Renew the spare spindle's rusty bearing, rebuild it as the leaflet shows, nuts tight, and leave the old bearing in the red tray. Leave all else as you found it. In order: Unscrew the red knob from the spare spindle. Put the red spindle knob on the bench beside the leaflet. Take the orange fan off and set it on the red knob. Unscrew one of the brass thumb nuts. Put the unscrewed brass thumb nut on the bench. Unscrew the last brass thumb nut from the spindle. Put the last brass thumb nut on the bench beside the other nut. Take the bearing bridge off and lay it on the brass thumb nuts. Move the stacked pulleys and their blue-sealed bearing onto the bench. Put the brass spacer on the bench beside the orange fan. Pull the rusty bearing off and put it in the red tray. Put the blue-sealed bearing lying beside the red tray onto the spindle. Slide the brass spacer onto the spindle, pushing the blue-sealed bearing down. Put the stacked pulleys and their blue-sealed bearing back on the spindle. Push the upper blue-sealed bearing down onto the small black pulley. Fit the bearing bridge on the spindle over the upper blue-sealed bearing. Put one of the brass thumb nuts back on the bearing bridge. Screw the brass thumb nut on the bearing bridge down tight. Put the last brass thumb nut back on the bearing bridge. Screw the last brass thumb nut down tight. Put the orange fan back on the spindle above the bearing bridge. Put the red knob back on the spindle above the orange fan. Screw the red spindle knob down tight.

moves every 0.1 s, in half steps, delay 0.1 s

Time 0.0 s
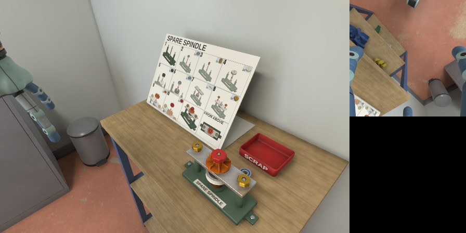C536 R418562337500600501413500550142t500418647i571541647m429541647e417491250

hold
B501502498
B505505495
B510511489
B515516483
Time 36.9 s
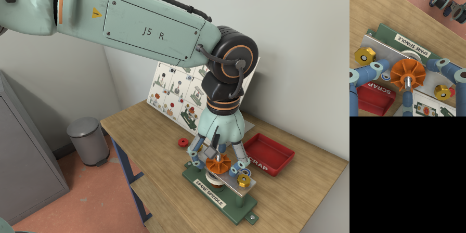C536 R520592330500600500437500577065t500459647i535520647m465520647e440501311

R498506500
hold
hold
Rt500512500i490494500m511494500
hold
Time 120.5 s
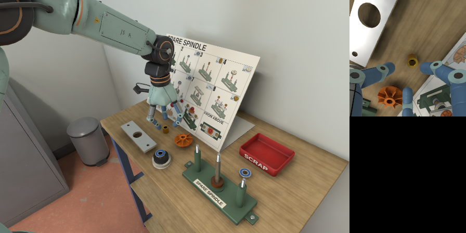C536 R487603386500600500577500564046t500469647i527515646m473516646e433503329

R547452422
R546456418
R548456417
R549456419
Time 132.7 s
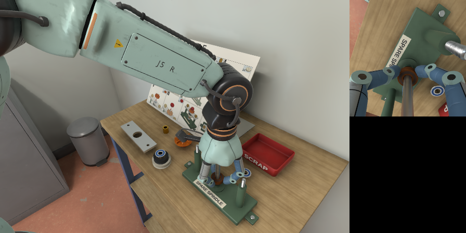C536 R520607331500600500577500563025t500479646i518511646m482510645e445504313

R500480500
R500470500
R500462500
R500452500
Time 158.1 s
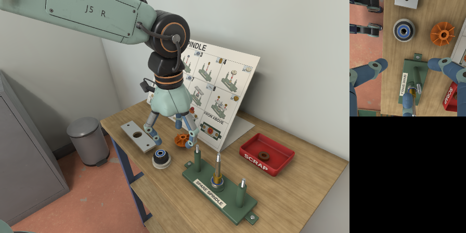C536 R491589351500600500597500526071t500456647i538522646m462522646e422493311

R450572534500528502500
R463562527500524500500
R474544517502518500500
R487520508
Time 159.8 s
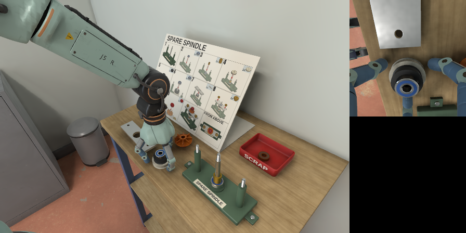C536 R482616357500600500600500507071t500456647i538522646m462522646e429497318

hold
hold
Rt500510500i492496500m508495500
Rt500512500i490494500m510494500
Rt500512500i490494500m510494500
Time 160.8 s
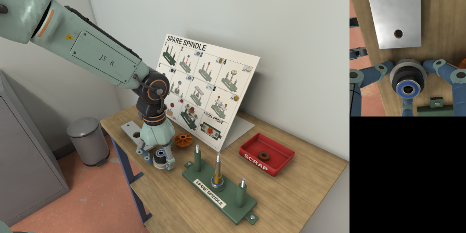C536 R482616357500600500600500507053t500467646i531517647m469517647e429497318

R500496500t500513496i483491494
R500486500
R502470500500498500500
R504446498500496500500m517491494
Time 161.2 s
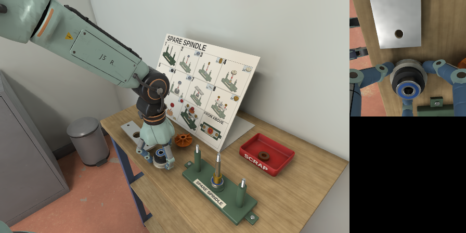C536 R482614357500600500600500508052t500468646i530517646m469517646e427496317

R509424493500490500500
R522414485500480500500
R536414477500474502500
R547422470500472502500
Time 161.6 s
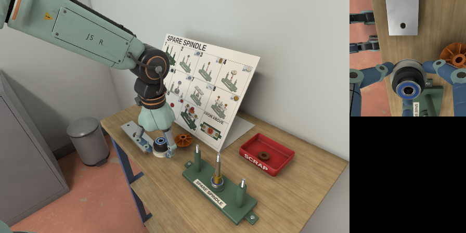C536 R486598355500600500598500518052t500468646i530517646m470517646e422493312

R556432463500472500500
R565448456500474500500
R574460449500472500500
R578472446500472500500
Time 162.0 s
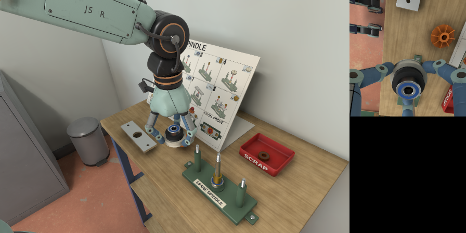C536 R498584346499600501593500538052t500468646i530517646m470517646e425494311

R580476446500472498500
R576482448500472498500
R567490453500474498500i483493495m517490494
R546506468498480500500
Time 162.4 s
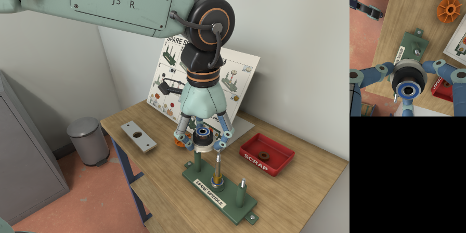C536 R515579334499600501582500557052t500468646i530517646m470517646e435498311

R526514483498486500500
hold
R502502498
R498500500500500498500
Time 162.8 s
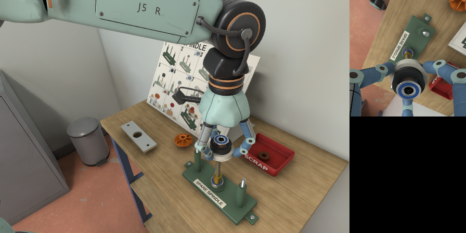C536 R520581331499600500577501564052t500468646i530517646m469517646e438500311

hold
hold
R500506498
R498514498
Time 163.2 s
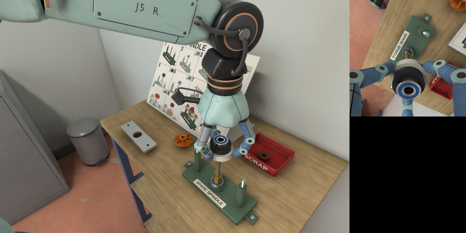C536 R520581331500600500577500564052t500468646i530517646m469517646e438499311

R498524498
R498528500
R500524500
R500520500
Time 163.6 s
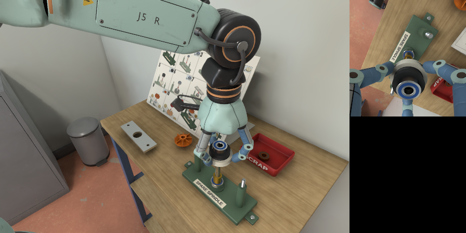C536 R520587331500600500577500564052t500468646i530517646m469517646e439500311

R500526500
R502540500
R502550500
R500552500
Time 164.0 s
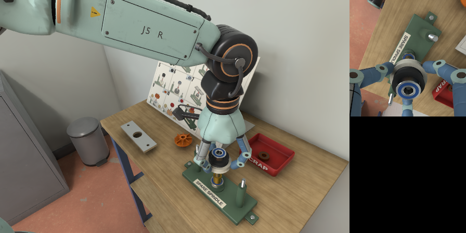C536 R520593330500600500577500564052t500468646i530517646m470517646e441501312

R500542500
R502528500
R502514500
hold
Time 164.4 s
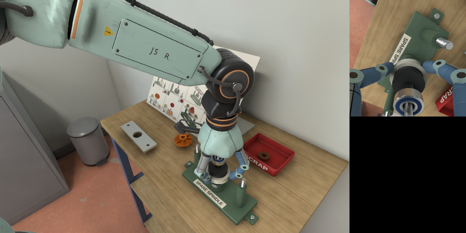C536 R520601330500600500577500564052t500468646i530517646m470517646e443503312

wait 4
Ri482493494m517492494
Rt500510497i485494495m515493495
Rt500504499i493497498m506497498
Rt500499500i501500500m499500500
Rt500497500i502501500m497501500
Rt500496500i504503500m496502500
hold
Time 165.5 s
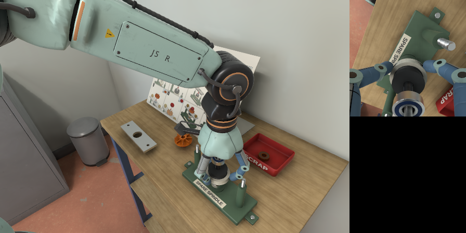C536 R520602330500600500577500564056t500465646i533518646m468518646e443503312

Ri502502500m498501500
Rt500498500
R498498500t500498500m500501500
R500478500
R500454502
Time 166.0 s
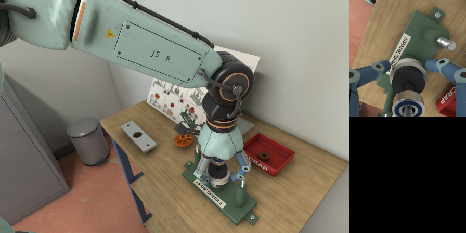C536 R520601330500600500577500564062t500461646i535520646m466519646e443502312

R500446502502490500500t500499500
R502450500502476500500
R502460500500448500500
R500470502500416500500
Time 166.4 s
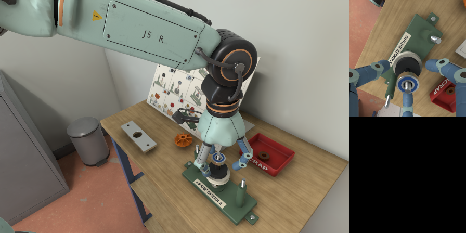C536 R520590330500600501568499573063t500460646i535520646m466520646e440500311

R500474502500396500500
R500474500500392500500
R500476500502392500500
R500478500502398500500
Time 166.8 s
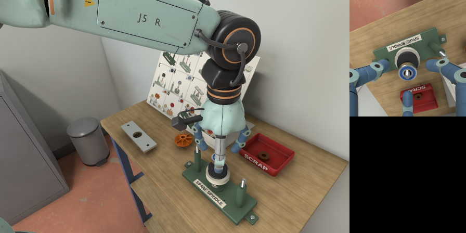C536 R520584331500600500500500600063t500460646i535520646m466520646e438499311

R502484500500428500500
R500494500
R500500500500494500500
hold
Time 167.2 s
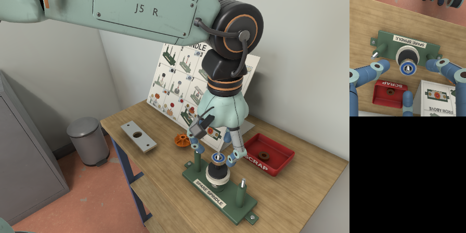C536 R520582331500600500459500591063t500460646i535520646m466520646e438499311

hold
Rt500503500i497499500m503498500
Rt500511500i490494500m510494500
Rt500512500
Rt500511500i490494500m510494500
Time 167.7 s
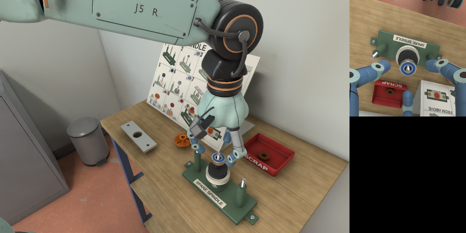C536 R520582331500600500459500591052t500466646i530517646m471517646e438499311

Rt500512500i490494500m510494500
Rt500511500i490494500m510494500
Rt500506500i494497500m506497500
Rt500510496i486492494m513492494
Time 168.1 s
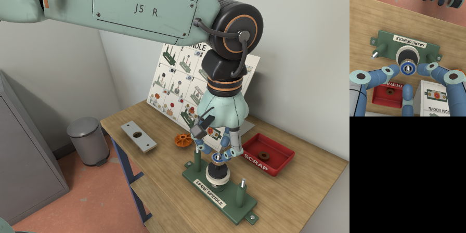C536 R520582331500600500459500591025t500480646i519510647m482510647e438499311

Rt500502500i497499500m503499500
Rt500511495i486492492m514492492
Rt500498502i503502503m497502503
Rt500505498i492496497m507496497
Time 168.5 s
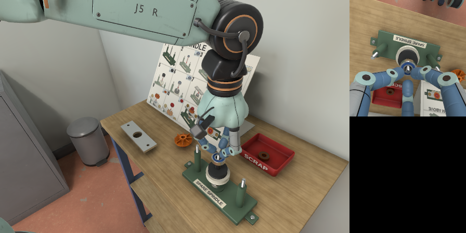C536 R520582331500600500459500591005t500488644i509505643m492505643e438499311

Rt500495503i506503504m494503504
hold
R500502502i506503503
R500504502500502502500t500499501
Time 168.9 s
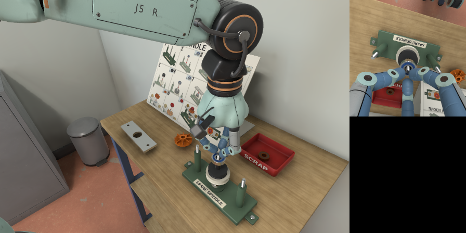C536 R520582331500600500459500591012t500485646i512507646m488507645e438499311

hold
R500502500500500500500
R500502500
R498504500
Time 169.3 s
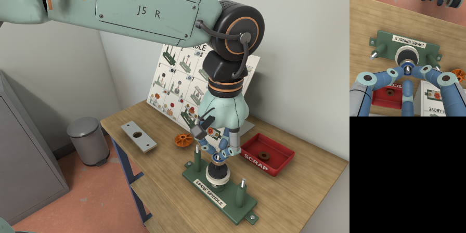C536 R520582331500600500459500591014t500484647i514508646m487507646e438500311

R500506500
R500510500500504500500
R500514498498512500500
R500516500498536500500
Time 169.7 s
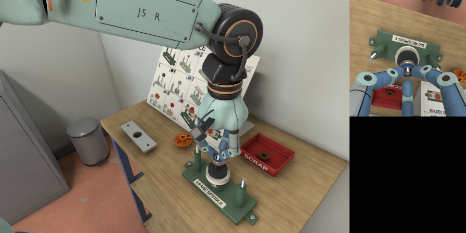C536 R520584331500600500461500592014t500484647i514508646m487507646e439500311

R500518500500562500500
R500520500500582500500
R500524498498596500500
R500530500498602500500i500502501m498500501
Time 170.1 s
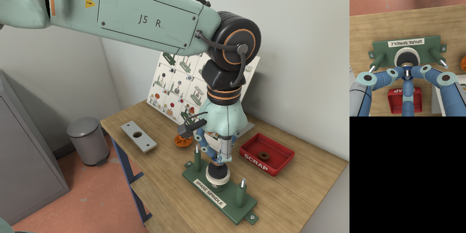C536 R520587331500600500509500600013t500485646i513506646m488508645e439500311

R498536500498606502500m497500502
R498538500498604502500i501504502
R500538500498602502500t500499501i502504503m496500503
R498536500500604502500
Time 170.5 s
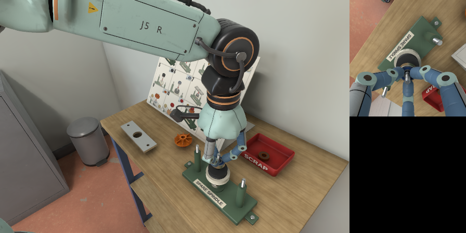C536 R520590331500600500576500565012t500485646i512506645m488508645e440501311

R498536500500604502500i503505503
R498534500498606502500i504505503m495501503
R498532500498602502500i504505504
R500528500498602502500t500498501i505506504
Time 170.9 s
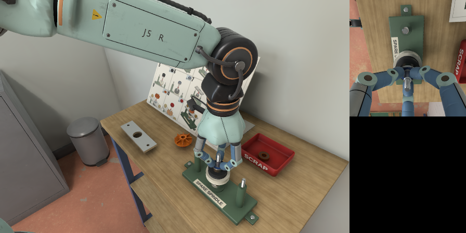C536 R520592331500600500600500494012t500485646i512505645m488508645e441501312

R500528500498594502500m493500504
R500528500500564502500i505509504
R498528500500528502500i505510505
Ri506511505m490498505
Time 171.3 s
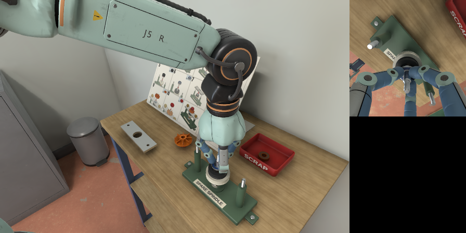C536 R520592331501600500582499442012t500485647i512504645m491512645e441501312

Ri506511505
R498526500t500494501i510513505m486499505
R498506500t500480500i523521503m473506504
R498478500t500465499i537529501m458513502
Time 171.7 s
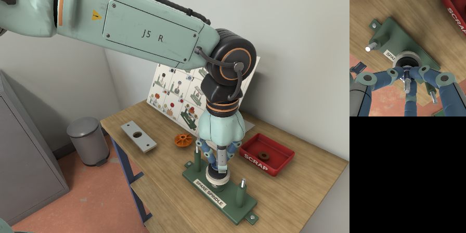C536 R520592331501600500581499441022t500478647i515510647m486511647e440501312

R500450500500498502500t500467498i541527497m452518497
R498428502500496500500t500481499i519508497m480511497
R484444516500482500500t500494500i504497499m498504498
R466470534500466500500i495493501m508500500
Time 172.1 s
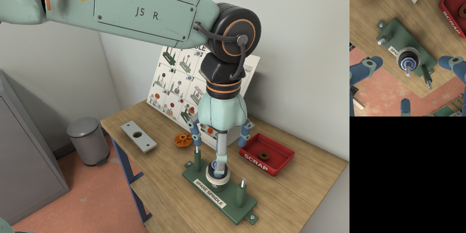C536 R518580332500600500584500446095t500448646i549531646m449526646e437499311

R444496555500456500500m507499501
R432512569500454502500
R424522574500454502500m502500500
R426528574502456500500
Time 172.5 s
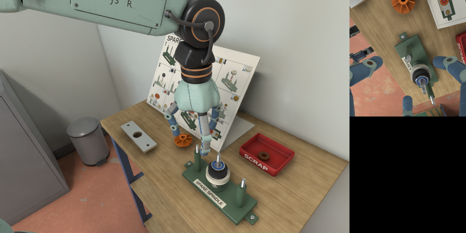C536 R505582346500600499597500477087t500448646i545526647m455526647e429495313

R426532572502456500500
R426536572500456502500
R428540569500456502500
R430542569502456502500
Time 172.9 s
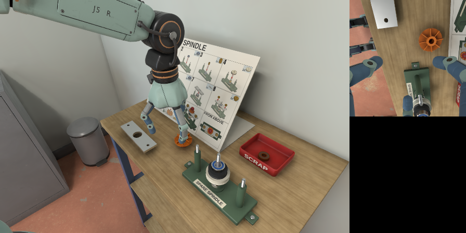C536 R489590361500600499600500510086t500448646i544526647m456526647e424494315

R428544571502454502500
R430544569502454502500
R430544569502456502500
R430544569502456502500
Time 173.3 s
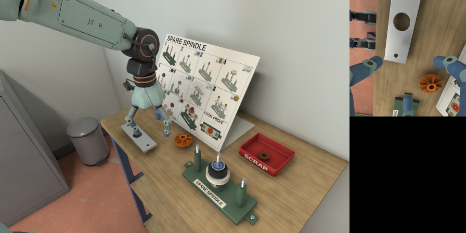C536 R473599377500600500590500543086t500448646i544526647m456526647e423495320

R441536558500462500500
R455528544500468500500
R477514523502480502500
R491506509
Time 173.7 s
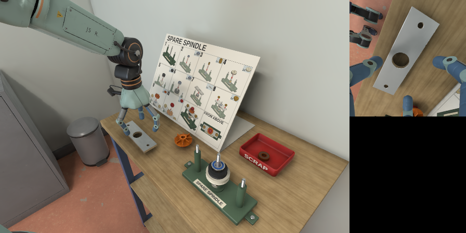C536 R463605386500600499578500563086t500448646i544526647m456526647e423497325

hold
hold
R500520496500504500500
R497538494500506498500
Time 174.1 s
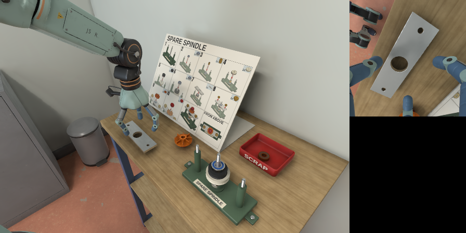C536 R463607386500600500578500562086t500448646i544526647m456526647e423498325

R498538496
R498528498
R500514500
R500504500
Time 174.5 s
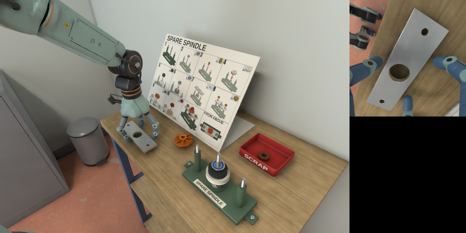C536 R463613386500600500579500561086t500448646i544526647m456526647e425499327

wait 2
Rt500512500i490494500m510494500
hold
Rt500512500i490494499m510494500
Rt500497500i489493500m510494500
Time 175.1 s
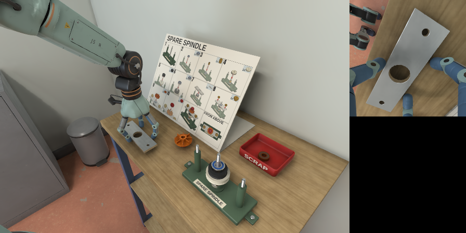C536 R463613386500600500579500561069t500457647i537522647m463522647e425499327

Ri500499500m510493500
Rt500507499i495496499m504496499
Rt500517497i492494497m506495497
Rt500523495i483490494m509493495
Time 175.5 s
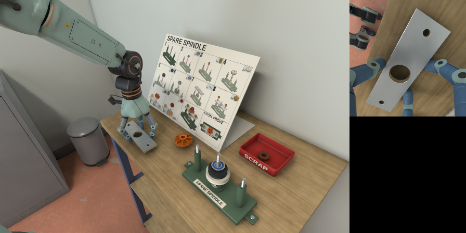C536 R463613386500600500579500561061t500456647i532519647m470518647e425499327

R500494500t500519495i486489494m510491495
R500482500t500519495i488487495m511488496
R511466491t500518496i489489496m513488495
R527450476i490489496m512489496
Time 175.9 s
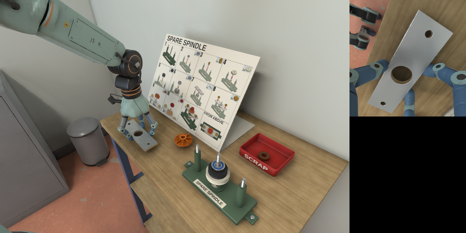C536 R463611386500600500579500561054t500459646i525519645m474519645e424498326

R545440460
R560438448i493488497m506489497
R565444442500498502500
R569446439
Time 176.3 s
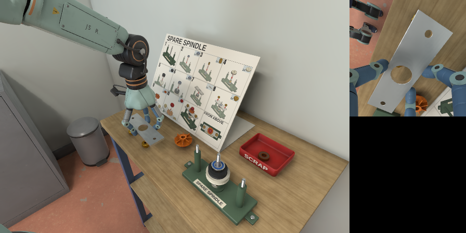C536 R474598376500600500579500561051t500459647i523519645m477519645e423495318

R569448439i494488497m505488497
R571448439
R571454437i495487496
R575460434
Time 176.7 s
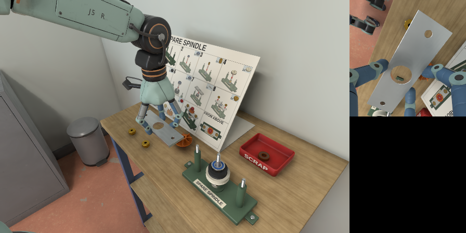C536 R489587363500600501579500562051t500458647i522519645m477519645e424494314

R575468434500498498500
R578474432i495487496m504487496
R580478432
R580484430i496486496
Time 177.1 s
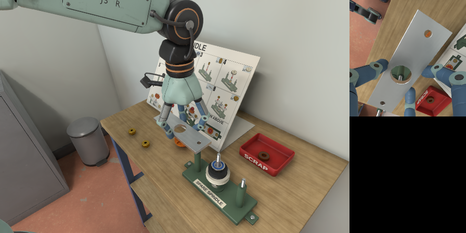C536 R505581348500600501578500563051t500458647i522518645m477518645e430496313

R575492434498498500500
R565502442
R547516458i497487497m503488498
R525534477
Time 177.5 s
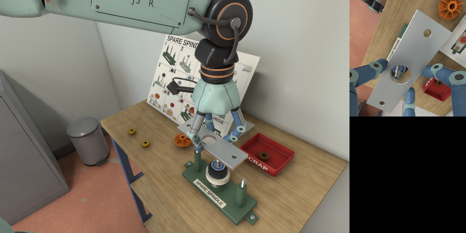C536 R520580335499600500577500563051t500457647i523518644m477518644e440500312

R509540491
R502534498
R500520500
hold
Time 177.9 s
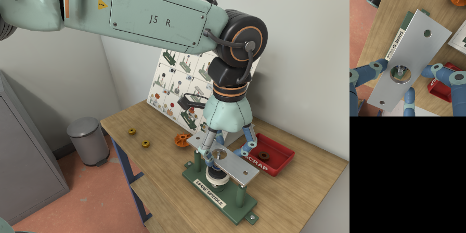C536 R523587333500600500577500563051t500457647i523518644m476518645e442502312

Rt500520495i498486497m502487497
hold
hold
R498500500
R498502500500498500500
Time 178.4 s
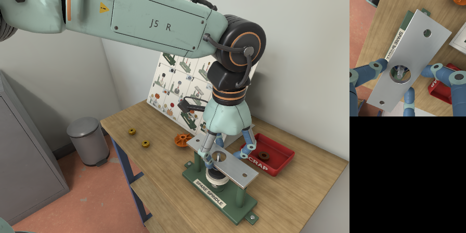C536 R523588333500600500577500563051t500457647i523517644m476517645e442502312

R498504500
R498506500i499486498m501487498
R498508500
R500510500
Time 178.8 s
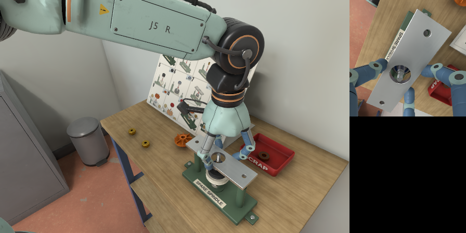C536 R522589333500600500577500564051t500457647i523517645m476517645e442502312

R500510500
R500512500
R500510500
R500510500
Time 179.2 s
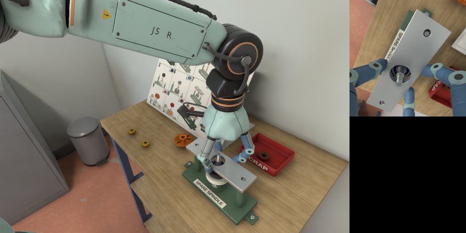C536 R522592333500600500577500564051t500457647i523517645m476517645e442502312

R500510500
R500512500
R500512500
R498510500
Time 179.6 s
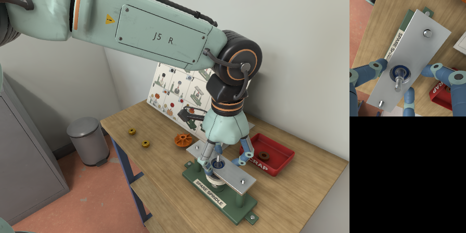C536 R522595333500600500577500564051t500457647i523517645m476517645e443503313

R498508500
R500508500
hold
R500498500
